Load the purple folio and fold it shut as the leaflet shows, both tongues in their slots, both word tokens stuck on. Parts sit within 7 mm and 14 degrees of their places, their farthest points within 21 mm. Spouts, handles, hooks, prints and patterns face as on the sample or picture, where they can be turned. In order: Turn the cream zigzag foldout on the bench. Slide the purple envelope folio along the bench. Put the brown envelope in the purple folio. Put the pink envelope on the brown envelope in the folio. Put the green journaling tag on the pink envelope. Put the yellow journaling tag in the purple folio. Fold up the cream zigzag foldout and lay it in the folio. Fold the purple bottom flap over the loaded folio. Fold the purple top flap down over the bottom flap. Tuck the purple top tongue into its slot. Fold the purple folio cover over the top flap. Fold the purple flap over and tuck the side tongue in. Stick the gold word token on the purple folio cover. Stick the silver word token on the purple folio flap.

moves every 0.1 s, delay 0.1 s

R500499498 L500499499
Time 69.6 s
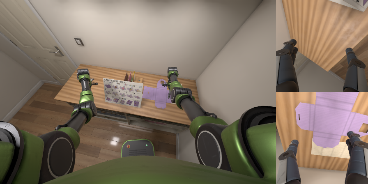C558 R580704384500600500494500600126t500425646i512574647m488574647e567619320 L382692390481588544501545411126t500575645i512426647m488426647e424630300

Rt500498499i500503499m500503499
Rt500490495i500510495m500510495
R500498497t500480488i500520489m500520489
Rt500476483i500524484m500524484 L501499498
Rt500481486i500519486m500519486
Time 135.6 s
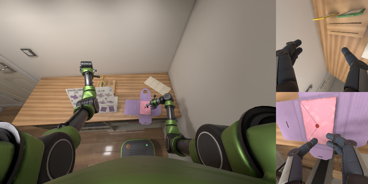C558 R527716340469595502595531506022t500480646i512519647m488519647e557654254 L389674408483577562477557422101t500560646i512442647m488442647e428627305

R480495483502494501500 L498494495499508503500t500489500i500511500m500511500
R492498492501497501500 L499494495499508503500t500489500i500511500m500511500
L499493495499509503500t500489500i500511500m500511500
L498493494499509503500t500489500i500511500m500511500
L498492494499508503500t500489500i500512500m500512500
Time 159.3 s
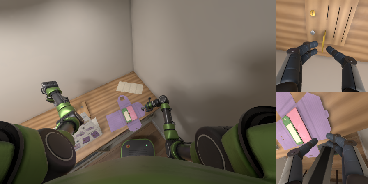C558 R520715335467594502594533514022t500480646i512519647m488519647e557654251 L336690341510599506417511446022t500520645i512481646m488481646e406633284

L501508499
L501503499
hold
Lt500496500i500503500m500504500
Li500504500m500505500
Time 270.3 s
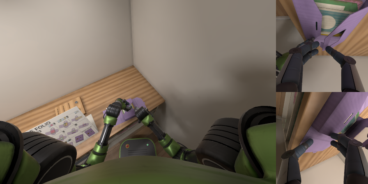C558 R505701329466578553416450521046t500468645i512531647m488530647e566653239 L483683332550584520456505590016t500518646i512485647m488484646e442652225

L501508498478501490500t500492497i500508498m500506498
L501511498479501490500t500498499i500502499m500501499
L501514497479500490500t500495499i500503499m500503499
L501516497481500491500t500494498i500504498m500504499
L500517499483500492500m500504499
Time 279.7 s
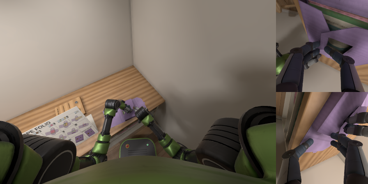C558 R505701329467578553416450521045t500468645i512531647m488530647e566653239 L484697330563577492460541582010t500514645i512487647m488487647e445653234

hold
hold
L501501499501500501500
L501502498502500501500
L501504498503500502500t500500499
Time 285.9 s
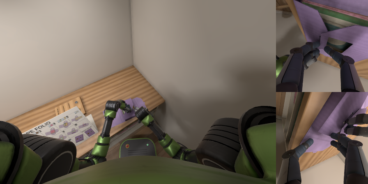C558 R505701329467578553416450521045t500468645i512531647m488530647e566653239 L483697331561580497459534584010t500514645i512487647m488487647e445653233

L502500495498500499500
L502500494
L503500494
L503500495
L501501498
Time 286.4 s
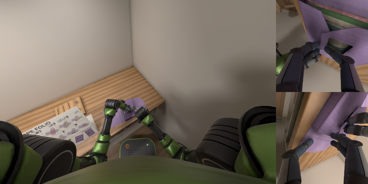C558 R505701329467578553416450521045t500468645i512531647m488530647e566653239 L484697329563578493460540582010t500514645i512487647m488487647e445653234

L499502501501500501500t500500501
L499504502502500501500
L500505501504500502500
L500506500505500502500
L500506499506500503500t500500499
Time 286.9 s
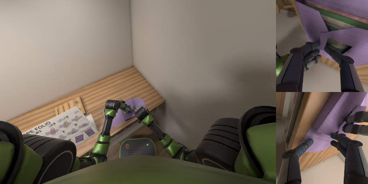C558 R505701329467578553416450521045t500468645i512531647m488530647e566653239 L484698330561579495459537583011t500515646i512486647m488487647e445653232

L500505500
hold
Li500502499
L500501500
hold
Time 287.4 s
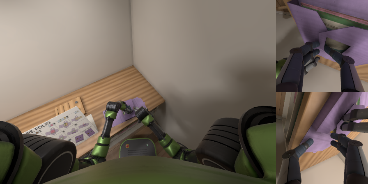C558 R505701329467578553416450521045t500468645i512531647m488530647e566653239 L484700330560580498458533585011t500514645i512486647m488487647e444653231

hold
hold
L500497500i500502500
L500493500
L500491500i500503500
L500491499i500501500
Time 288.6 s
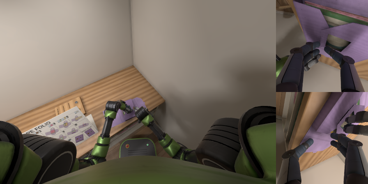C558 R505701329467578553416450521045t500468645i512531647m488530647e566653239 L484697330560580498458533585010t500515645i512487647m488487647e444653231

R503478497t500493501 L495474500
R505468496t500502500i500495500m500496500 L492470500
R508471510503499500500m500495500 L494476499
R510481527505498500500t500506499i500495500m500495500 L497487499
R507490543505496499500t500506499i500495500m500495500
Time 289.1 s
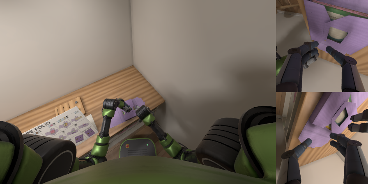C558 R506692329466578553416450520046t500464646i512527647m488528647e566653239 L482687330560580499458533585020t500519645i512482647m488482647e445653232

R503494551504495498500t500506499i500495500m500495500
R501496554502493497500t500505500i500495500m500495500
R502497554501493498500t500505500i500495500m500495500
R504499548500494499500t500505500i500495500m500495500
R506500539499495499500t500505500i500495500m500495500
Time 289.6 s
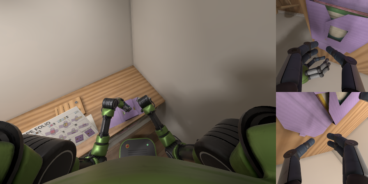C558 R508689353463576553413451510030t500473645i512520647m488520647e555654253 L482686330560580498458533585020t500519645i512482647m488482647e445653232

R505500524t500505500i500494500m500495500
Rt500505500i500494500m500495500
Rt500505500i500494500m500495500
Rt500505500m500495500
Rt500505500
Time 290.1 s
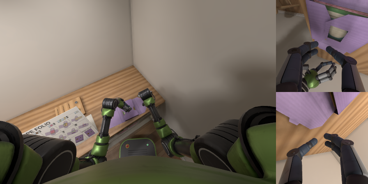C558 R509690361461577551413452507014t500481645i512512647m488513647e552653258 L482686329560580498458533585020t500519645i512482647m488482647e445653232

Rt500505500
Rt500505500
Rt500501500i500499500m500499500
R501498499t500504498i500496498m500496498 L500498499
R501494499t500501499i500499499m500499499e500494500 L500493499e500494500
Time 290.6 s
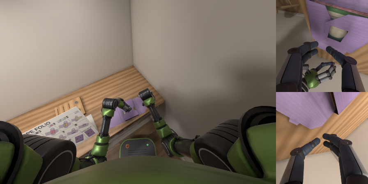C558 R510689361462577551413452507005t500487645i512509646m488509646e552653258 L482686330560580498458533585020t500519645i512482647m488482647e445653232

R501487499t500505499i500497499m500497499e500487500 L500486499e500487500
R500479499t500507498i500496499m500496499e500479500 L501479499e500479500
R500473499t500509497i500493498m500494498e500475500 L501473499e500476501
R500467499t500498501i500503501m500503501e499474501 L500468499e500474502
R500469499t500495503m500505502e500474501 L500469499e500474501
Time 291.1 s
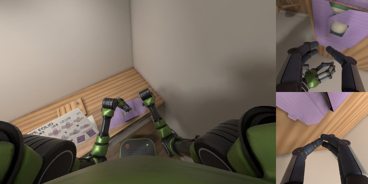C558 R510688361462577551413452507000t500494643i512505645m488505645e552653258 L482685330560580498458533585020t500519645i512482647m488482647e445653232

R500472500e500474501 L500472499e500474501
R500474500e500474500 L500474499e500474500
R500474499t500499500e500474500 L500474499e500474500
R500474499e500474500 L500474499e500474500
R500474499e500474500 L501474499e500474500
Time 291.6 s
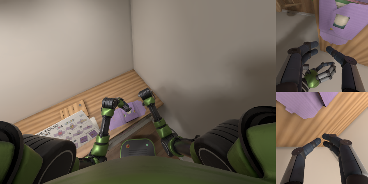C558 R510688362462577551413452507003t500489645i512509646m488510647e552653258 L482685329560580498458533585020t500519645i512482647m488482647e445653232

R500473499e500474500 L501473499e500474501
R500473499e500474500 L500474499e500474500
R501474499e500474500 L500474499e500474500
R501473499e500474500 L500474499e500474500
R501474499e500474500 L500474499e500474500
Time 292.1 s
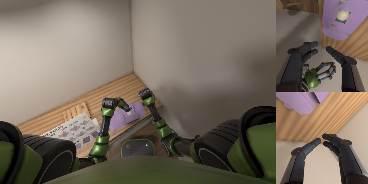C558 R510688362462577551413452507003t500489645i512509646m488510647e552653258 L482685329560580498458533585020t500519645i512482647m488482647e445653232

R500476499e500474499 L500476499e500474500
R500482499e501476499 L500481499e500475499
R500489499e501484499 L500489499e500483499
hold
hold
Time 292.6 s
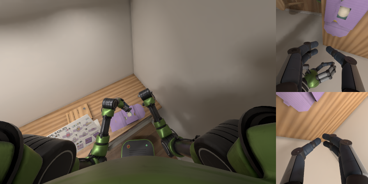C558 R510690362462577551413452507003t500489645i512509646m488510647e553653258 L482687330560580498458533585020t500519645i512482647m488482647e445653232

L501498499
R500498499
hold
hold
B499497505
B497491519
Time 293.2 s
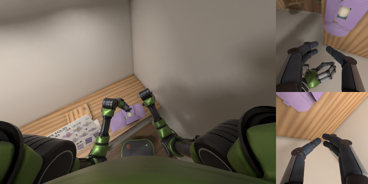C558 R510690361462577551413452507003t500489645i512509646m488510647e553653258 L482686329560580498458533585020t500519645i512482647m488482647e445653232

B495482536
B493475551
B492470560
B492468563
B492469560
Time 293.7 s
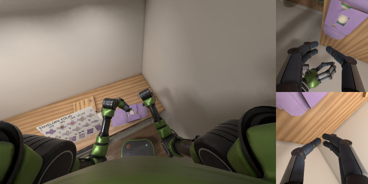C558 R510689362462577551413452507003t500489645i512509646m488510647e553653258 L482686330560580498458533585020t500519645i512482647m488482647e445653232

B493474552
B495481539
B497490521
B498496511
B497494517
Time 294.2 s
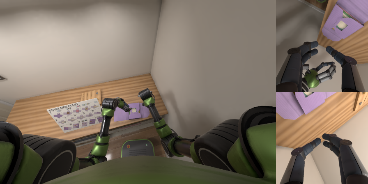C558 R509690362461577551413452507003t500489645i512509646m488510647e551653258 L481686330559580498458533585020t500519645i512482647m488482647e444653232

B494486533
B490478549
B488473559
B487471563
B488473561
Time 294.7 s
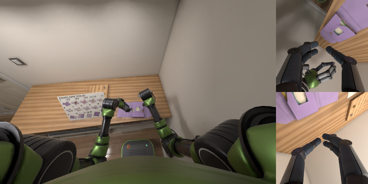C558 R510689361462577551413452507003t500489645i512509646m488510647e553653258 L482686329560580498458533585020t500519645i512482647m488482647e445653232

B490477554
B492482541
B495490525
hold
hold
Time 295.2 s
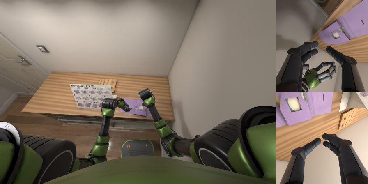C558 R509690362462577551413452507003t500489645i512509646m488510647e551653258 L481686330560580498458533585020t500519645i512482647m488482647e444653232

hold
hold
hold
hold
hold
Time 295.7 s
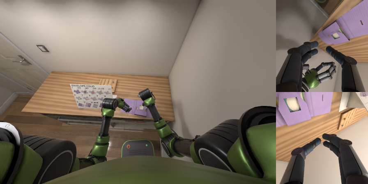C558 R510690361462577551413452507003t500489645i512509646m488510647e553653258 L482686329560580498458533585020t500519645i512482647m488482647e445653232

hold
hold
R508510497497500497500 L498512507498493497500
R519522495494499495500 L496524515497486494500
R533537492489498492500 L493539522495478490500
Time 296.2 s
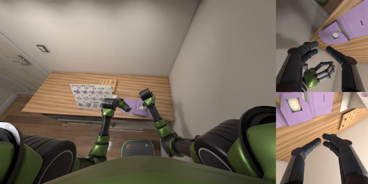C558 R512693361464580548411454509003t500489645i512509646m488510647e553653258 L482690332562578501454536581020t500519645i512482647m488482647e445653232

R542547489486498491500 L490547526495474488500
R549552487484498491500 L486552526494471487500
R552554485483498491500 L483553525494469487500
R554553483483498493500 L480553521495469487500
R554551480483499494500 L477553517495468488500
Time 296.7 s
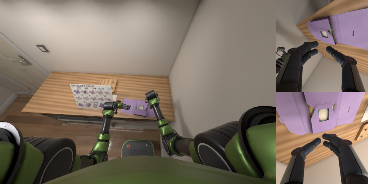C558 R533716355473592527406468514003t500489645i512509646m488510647e554653259 L475712344572566523434554552020t500519645i512482647m488482647e446654236

R554549478484499496500 L475553512495469488500
R552545478485498496500 L474551509496469488500
R543537481488498497500 L476543505497474490500
R532526485492499498500 L480533502498479493500
R519515491496499499500 L487521500498486496500
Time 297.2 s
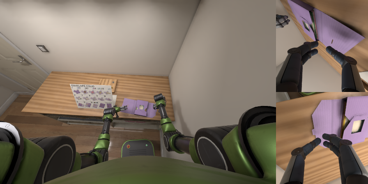C558 R554734346477597506405476518003t500489645i512509646m488510647e556653263 L465732349567556549429568519020t500519645i512482647m488482647e447654239

R510507494498500499500 L492512499499492498500
hold
hold
R500500499500500500500
hold
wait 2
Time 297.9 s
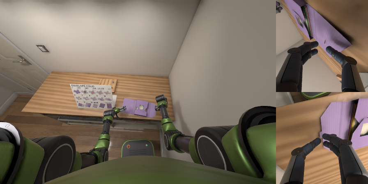C558 R556736345477597504404477518003t500489645i512509646m488510647e556653263 L463735349564555553429569513020t500519645i512482647m488482647e447654239

hold
hold
L500499498
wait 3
R500504500 L501504499
R500509499 L502509499
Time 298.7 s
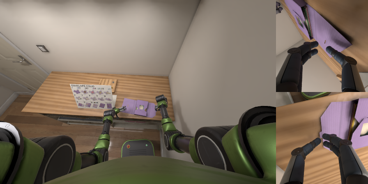C558 R556737345477597504404477518003t500489645i512509646m488510647e556653263 L463736349564555553429569513020t500519645i512482647m488482647e447654239

R500513499 L502513499
R499515499 L502514499
R499515499 L502515498
R499513499 L502513499
R497508500500500499500 L502509499
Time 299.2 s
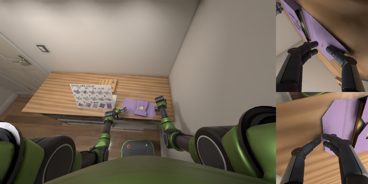C558 R556743345477597504404477518003t500489645i512509646m488510647e556652266 L464742348564555553429569513020t500519645i512482647m488482647e446654242

R494504501
R493501501500500498500
R493500501500500497500 Lt500502502
R494499500498500493500 Lt500503502
R494499500497500488500
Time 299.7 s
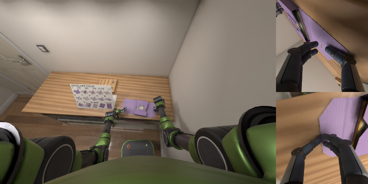C558 R554744346480598504404480518004t500489645i512509646m488510647e555652267 L464743349564555554429569514017t500517645i512482647m488482647e446654243

R494498500497500483500 Lt500505502
R494498501497500481500
R494498501497500482500t500501500 Lt500505502
R494499501497500484500 Lt500506502
R494499501498500489500t500503499
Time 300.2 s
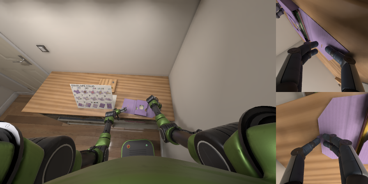C558 R552744346508600499402508519006t500487646i512509646m488510647e550650276 L464742349564555554429569514017t500517645i512482647m488482647e446654243

R494499500499500496500 Lt500507502
R495499500501500504500
R497500500502500510500t500504499 L501502498t500508502
R499495500502500511500t500505498
R499490501501500509500t500504498i500503500m500503500 L501501498
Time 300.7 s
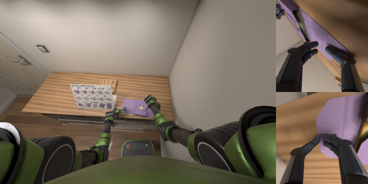C558 R550743347504600500402504519005t500487646i512509646m488510647e550650275 L464742349564555554429569514018t500518645i512482647m488482647e446654244

R497490505502500511500 L501497498t500508501
R495491509503500516500t500496500i500504500m500504500 L500492498
R493495511504500519500t500495501 L496487499
R493497511504500521500t500494501i500504500m500504500 L490484501
R493497512504500521500 L482484503t500497500
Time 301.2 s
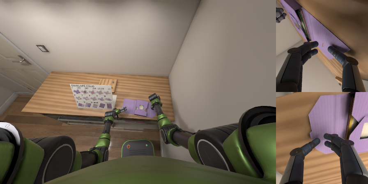C558 R548740350485599503403484519010t500486645i512513646m488514647e552651272 L463740348564555553429569513025t500525646i512482647m488482647e447654241

R494497512504500520500t500496500i500504500m500504500 L476486504t500495499
R494497512504500518500t500497500 L475489504t500495499
R495498510504500516500 L478492504
R496498507503500512500 L485494502t500498500
R498499503 L491496501
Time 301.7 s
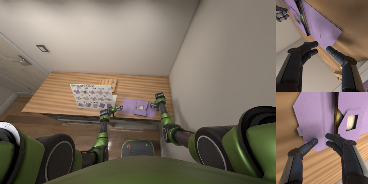C558 R544739355456590508412456517020t500481646i512518646m488518647e556651272 L453734350564555553429569513020t500520645i512482647m488482647e446654242

R499499501501500503500
hold
hold
hold
R508492499499499496500t500505500i500496500m500495500 L512498501500500499500
R516485497498498492500 L523496501500500498500
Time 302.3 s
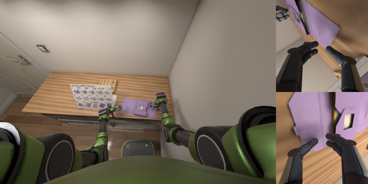C558 R544739356454588509413453516020t500481646i512518646m488518647e556651273 L452734351564555553429569513020t500519646i512482647m488482647e446654242

R526484487496497487500t500505500i500496500m500495500 L528499496500500499500
R530489475495498484500t500505500i500495500m500495500 L524504491
R525497471497500485500t500501500i500499500m500499500 L516505490500500501500
R516504474499502488500t500504498i500497499m500496499 L509504493
R508506483500502492500t500501500i500498500m500498500
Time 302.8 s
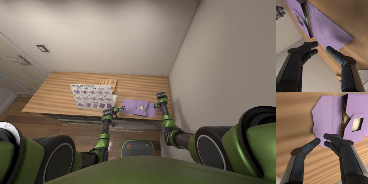C558 R554735348472596504405472516007t500488645i512512646m488512647e556652265 L462735349564555553430570513020t500519646i512482647m488482647e446654239

R503504491t500504499i500498499m500497499 L501500499
R501502496500501498500t500506498i500496499m500495498
Rt500509496i500493497m500493497
Rt500497501i500500501m500501501
hold
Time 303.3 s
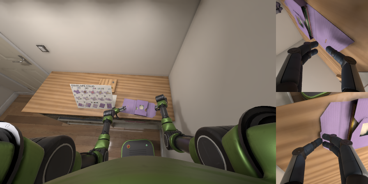C558 R556736345477597504404477518000t500495642i512507644m488506645e556653263 L463735349564555553429570513020t500519646i512482647m488482647e447654239

Rm500504502
hold
hold
R500505499 L501505499
R500510499 L502510499
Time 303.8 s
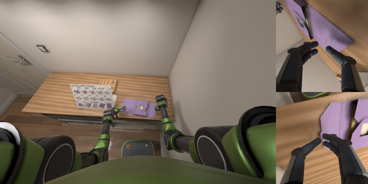C558 R556736345477597504404477518003t500489645i512509646m488510647e556653264 L463735349564555553429570513020t500519646i512482647m488482647e447654240

R500514499 L503514499
R500514499 L503515499
R500514499 L503515499
R499513499 L502513499
R496509500 L501509499
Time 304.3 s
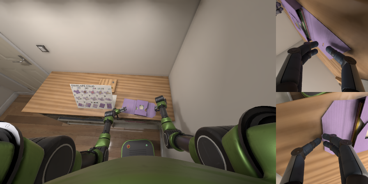C558 R556742345477597504404477518004t500489645i512510646m488510647e556652266 L464741349564555553430570513020t500519646i512482647m488482647e446654243

R494504501500500499500
R492501501500500498500
R492500501500500497500 Lt500504501
R493500500499500493500
R494499500497500488500 Lt500505501
